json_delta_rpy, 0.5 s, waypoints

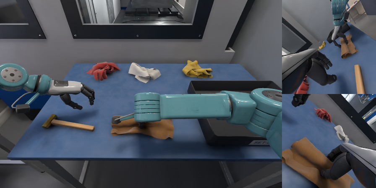R 519 -2 16, 0 0 -100, 100 0 0, 29, tips 15 21 125, 22 64 126, 4 65 126. L 549 218 77, 10 -23 -97, -41 88 -25, 30, tips 15 -24 124, 21 -69 126, 4 -69 126. Base. Head 0 43. Camera 199 0 457, 73 0 -68, 0 -100 0

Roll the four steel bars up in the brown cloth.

{"right": {"position": {"x": -0.2, "y": 0.9, "z": 12.6}, "rotation": {"roll": 0.1, "pitch": 0.0, "yaw": 0.1}, "grip": 0.14, "thumb": {"thumb_x": 3.9, "thumb_y": 36.2, "thumb_z": -12.1}, "index": {"index_x": -2.0, "index_y": -23.5, "index_z": -9.1}, "middle": {"middle_x": 0.4, "middle_y": -13.1, "middle_z": -5.2}}, "left": {"position": {"x": -0.3, "y": 0.1, "z": 0.4}, "thumb": {"thumb_x": 0.1, "thumb_y": 0.1, "thumb_z": 0.0}, "index": {"index_x": 0.0, "index_y": -0.1, "index_z": 0.0}, "middle": {"middle_x": 0.0, "middle_y": -0.4, "middle_z": 0.0}}, "base": {"forward": 0.1, "left": -0.2, "turn_left": 0.0}, "head": {"pan": -0.1, "tilt": 0.0}}
